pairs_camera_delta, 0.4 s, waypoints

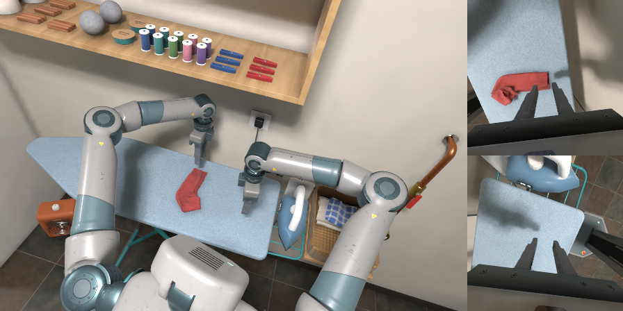R 44 180 1021, -12 69 72, -10 71 -70, 40. L -140 12 1179, -13 72 68, 32 -62 72, 37. Base. Camera 1844, 11 -68 -72

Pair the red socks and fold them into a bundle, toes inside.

R: position x=+0 y=+0 z=+0 | L: position x=-11 y=+54 z=+55 rotation rx=-0.2 ry=+0.6 rz=+0.7 | base forward=+0 left=+0 turn_left=+0.0
